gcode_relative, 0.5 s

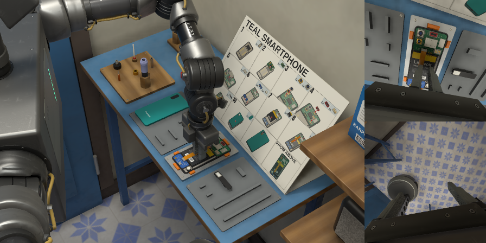R 372 -516 1058, 0 0 -100, 0 -100 0, 110. L 472 120 849, 0 0 -100, 37 -93 0, 15. Base. Camera 260 -795 1939, 12 69 -72, 98 -19 -1

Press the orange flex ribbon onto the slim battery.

T2 G91 G1 X0.0 Y-0.1 Z1.7 A0.0 B0.0 C0.0 S14.9
